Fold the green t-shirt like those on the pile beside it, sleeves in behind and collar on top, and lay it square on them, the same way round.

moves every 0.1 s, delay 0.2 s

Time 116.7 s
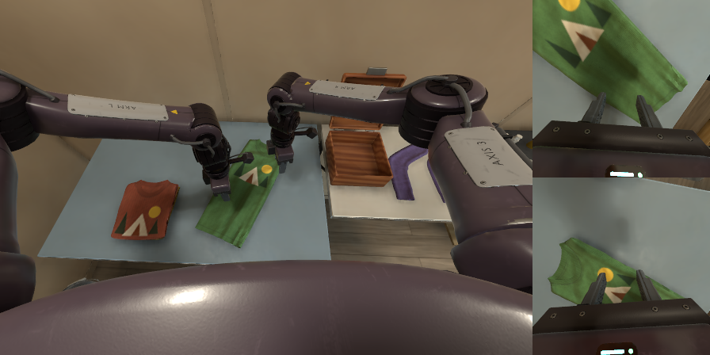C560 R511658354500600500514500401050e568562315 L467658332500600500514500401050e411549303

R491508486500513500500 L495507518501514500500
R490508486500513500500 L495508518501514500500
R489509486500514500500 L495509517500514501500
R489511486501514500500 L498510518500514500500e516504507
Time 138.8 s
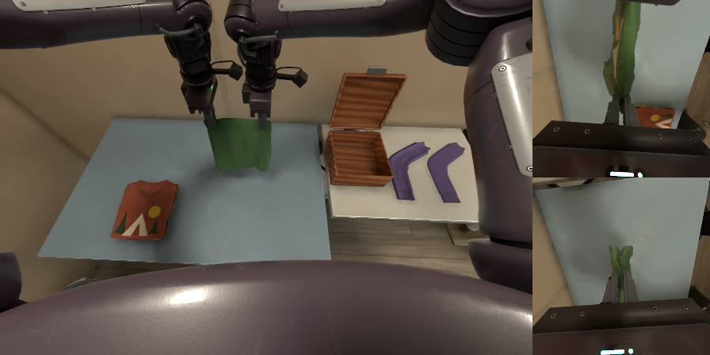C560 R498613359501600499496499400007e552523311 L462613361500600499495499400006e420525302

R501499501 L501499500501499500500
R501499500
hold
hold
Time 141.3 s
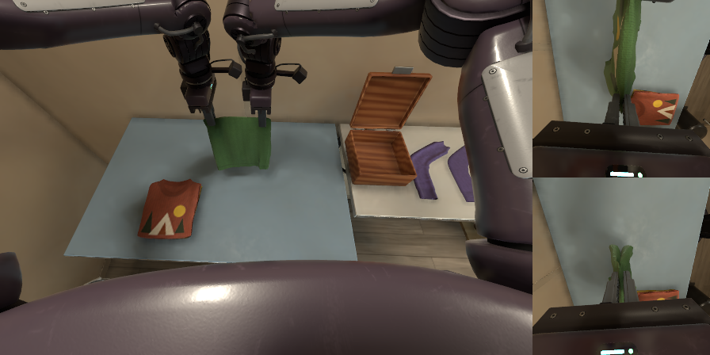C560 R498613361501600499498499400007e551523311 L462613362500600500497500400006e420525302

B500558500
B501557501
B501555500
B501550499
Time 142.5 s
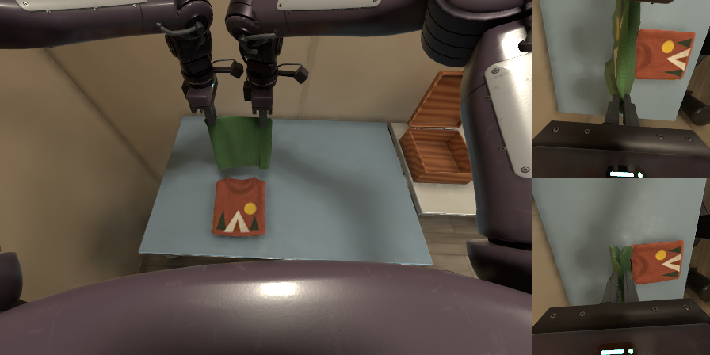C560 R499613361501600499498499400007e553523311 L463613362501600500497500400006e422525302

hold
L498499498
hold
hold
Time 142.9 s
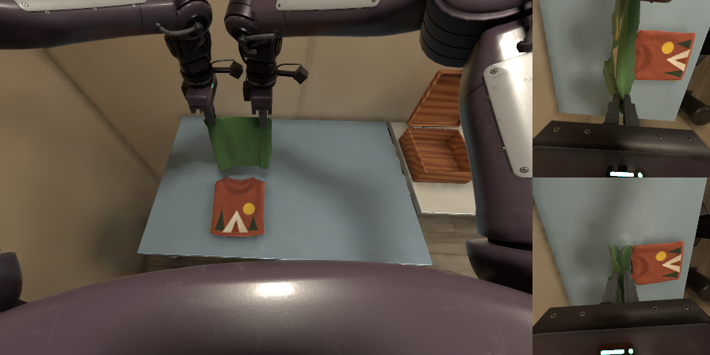C560 R498613361501600499498499400007e551523311 L462613362500600500497500400006e419525302

hold
hold
hold
hold
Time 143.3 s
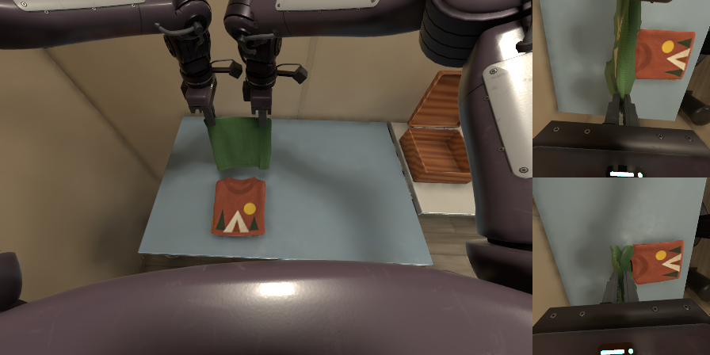C560 R498613361501600499498499400007e552523311 L462613362501600500497500400006e420525302

hold
hold
hold
hold
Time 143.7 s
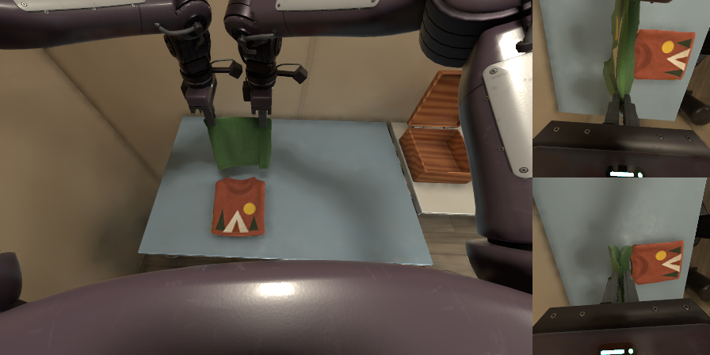C560 R498613361501600499498499400007e552523311 L462613362500600500497500400006e420525302

hold
hold
hold
hold
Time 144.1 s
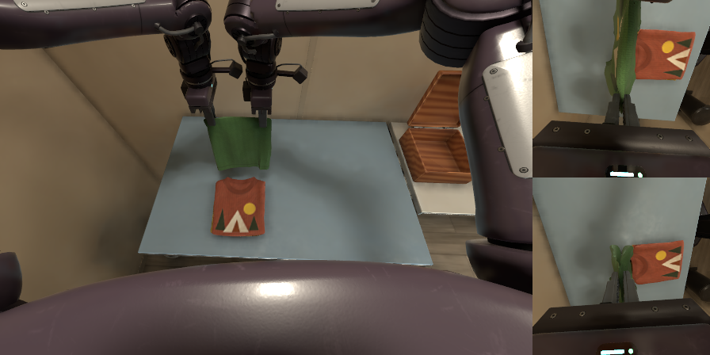C560 R498613361501600499498499400007e552523311 L462613362500600500497500400006e420525302

hold
hold
hold
hold
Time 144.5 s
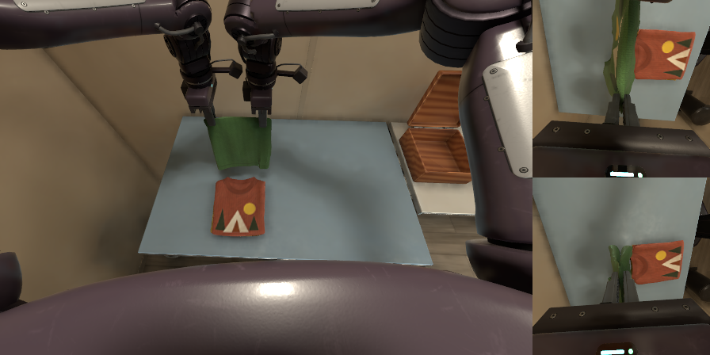C560 R498613361501600499498499400007e552523311 L462613362500600500497500400006e420525302

hold
hold
hold
hold
hold
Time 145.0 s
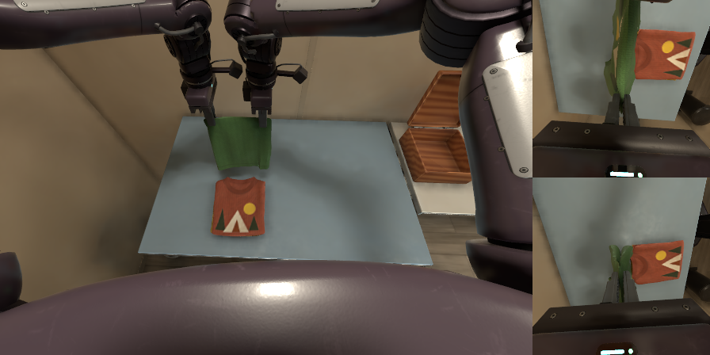C560 R498613361501600499498499400007e552523311 L462613362500600500497500400006e420525302

R500500499 L500500499
R500501500 L500501499
R500503501 L499503500
R499504501 L498504501500499500500
R498506502500499500500 L498506501
R498507502 L498507501500499500500
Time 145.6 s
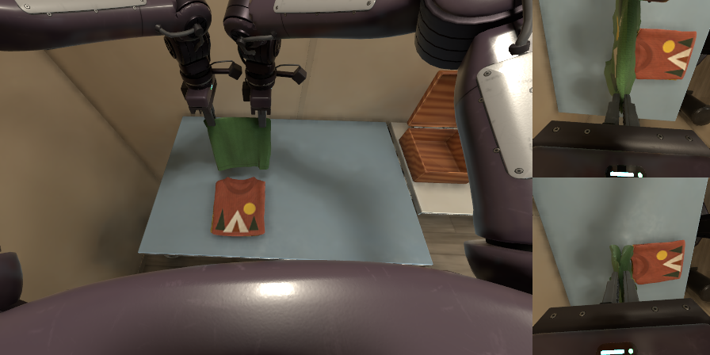C560 R498614362501600499498499400007e550525312 L462614362501600500497500400006e420526302

R498508502501499501500 L498508501
R498509502 L498509501500499501500
R499509501501499500500 L499510501500498501500
R499510501 L499510500
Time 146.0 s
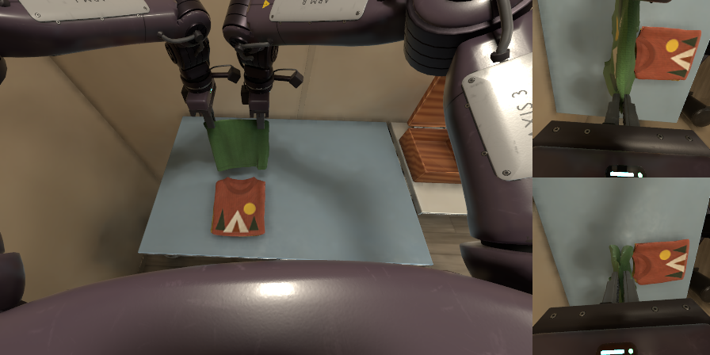C560 R496618363500600500499500400007e549527312 L461618363500600500498500400006e420528303

R500511500500499501500 L498510499
R500511499500499501500 L499510498500499500500
R501511498 L500511498
R501512496 L500512497
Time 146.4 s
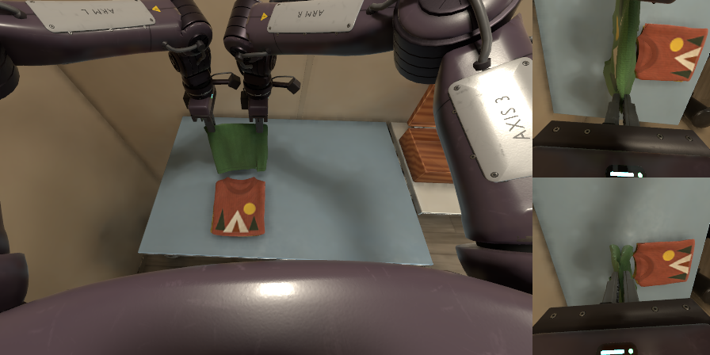C560 R496623364500600500500500400007e548530313 L460623364500600500500500400006e420531304

R501511496 L501512496
R501510495 L501510495
R502508494 L501507494501500500500
R501505493501500500500 L501505493
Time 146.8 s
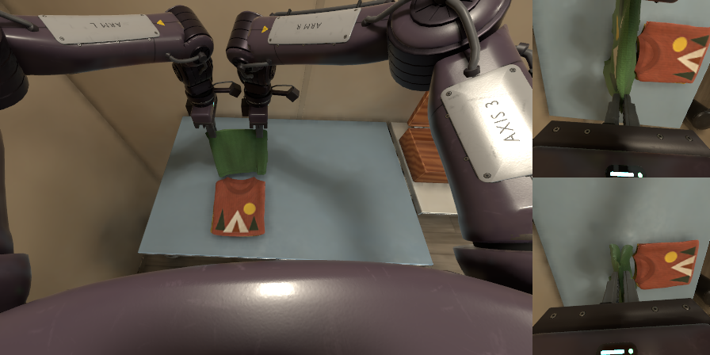C560 R495629363500600500500500400007e548533314 L460629363500600500500500400006e420533305

R501503491502500500500 L501503491501500500500
R501502489 L500502489502499500500
R501501488501499500500 L501501488
R501501487502499500500 L501501487501500500500
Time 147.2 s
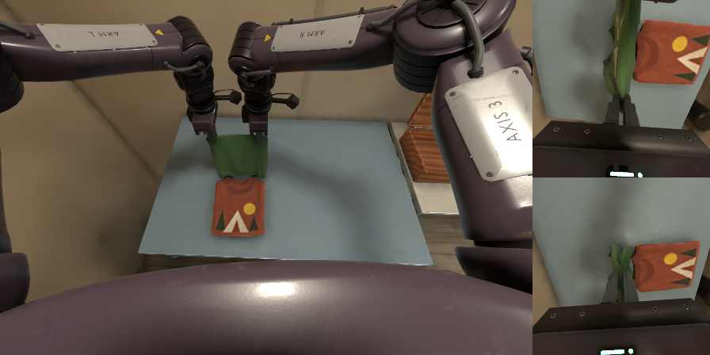C560 R496631360500600501500501400007e551533314 L460631359500600502500502400006e416534304

R501502486502500500500 L501501486501500500500
R501502486 L501501486502500500500
R501501486501500500500 L501502486e495498497
R501501486502500500500e503496499 L500502486501500500500
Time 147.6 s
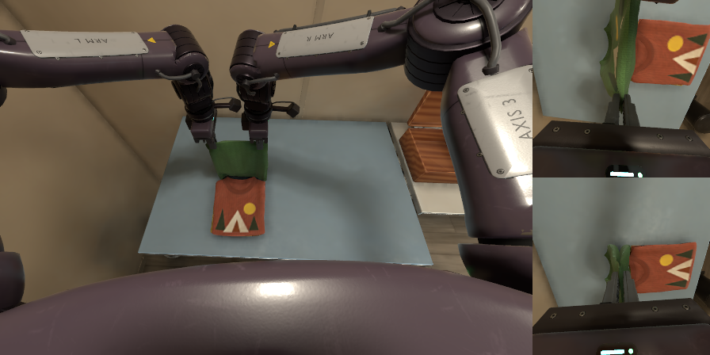C560 R496632354500600504500504400007e554533314 L460632354500600504500504400006e412534302

R501502487e502499500 L500502487502500500500
R501504488502499500500e502503501 L501503488
R501504489e503501500 L501504489502500500500
R501504489502500500500 L501504489502499500500
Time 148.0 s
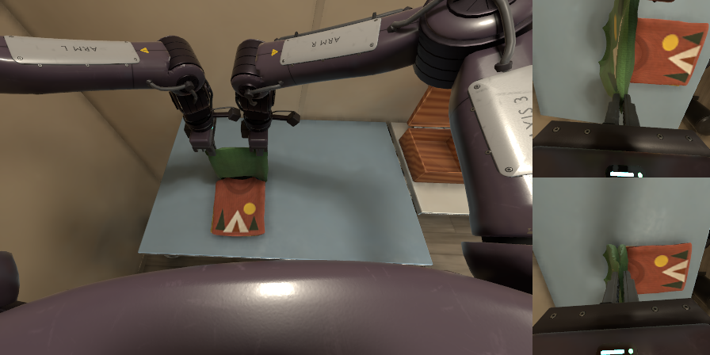C560 R496633349500600507501507400007e556532314 L460633349500600506500506400006e409534300

R501505489503500500500 L500504489502499500500
R501505489 L501505489502500500500
R501505489502500500500 L501506489502500500500
R501505490502500500500 L501505490502500500500
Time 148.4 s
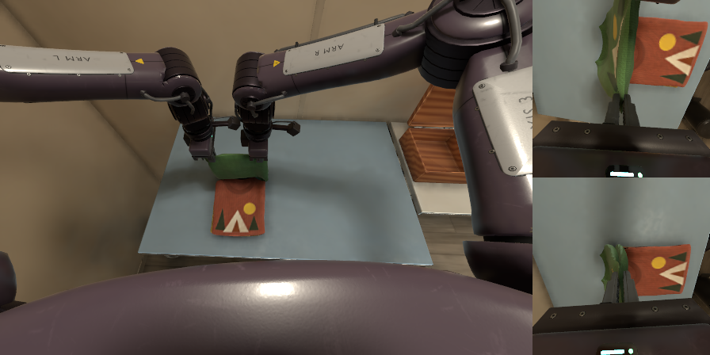C560 R496635345500600510501510400007e558532314 L460635345500600509501509400006e406534299

R501505491502500500500 L500505491502500500500
R501505492502500500500 L500504492502500500500
R501504493 L501503493
R501503494501499500500 L501503494501500500500
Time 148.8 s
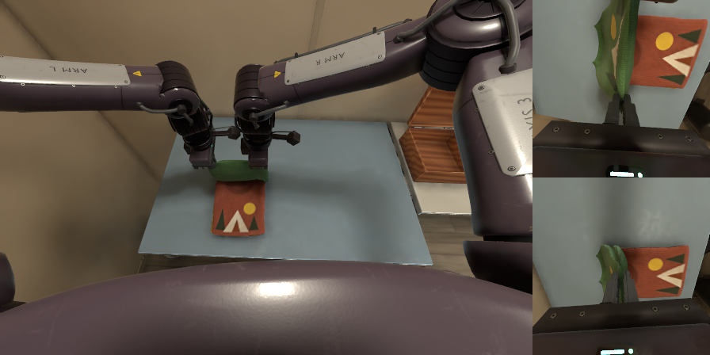C560 R496638341500599513500513401007e558533315 L460638341500599512500512401006e404536297

R501502496 L501502496
R501501497501500500500 L501501497501500500500
hold
R501499498
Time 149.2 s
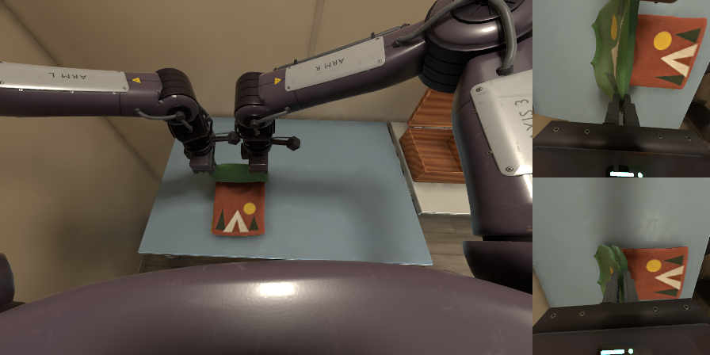C560 R496639340500599514501514401007e558534315 L460639340500599514500514401006e403536297

hold
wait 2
R501500498 L500500498
R501501497501500501500 L500501497
R501502496 L501501495501500500500
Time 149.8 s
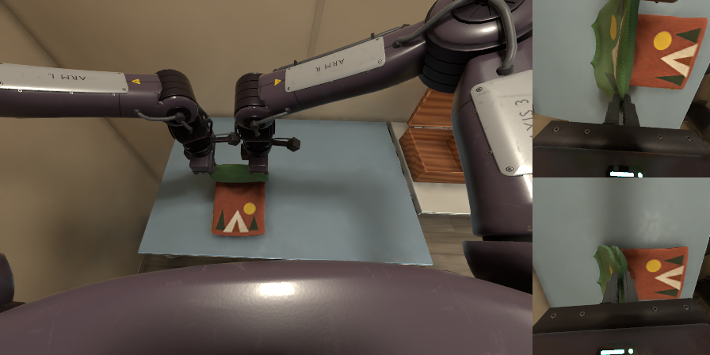C560 R496639340500599514501514401007e559534315 L460639340500599514500514401006e403537297

R501502495501500500500 L501501494
R501502494 L501503494502499500500
R500503493502500500500 L500504493
R500505492 L500504492502500500500
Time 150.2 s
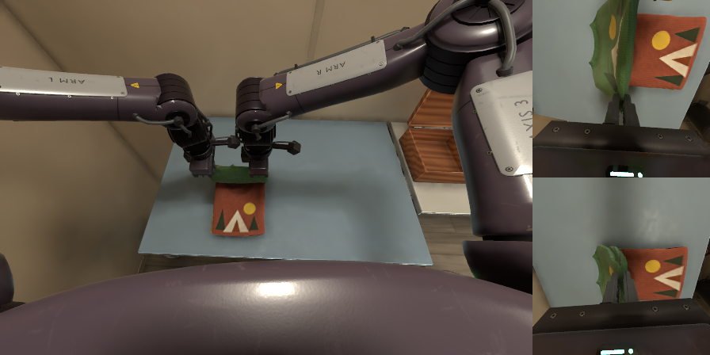C560 R496641338500599515500515401007e559534315 L460640338500599515501515401006e402537297

R501505490502500500500 L501505491502500500500
R501505490503500500500 L501506490502500500500
R501506490 L501506490502500500500
R500506490502500500500 L501505490502500501500
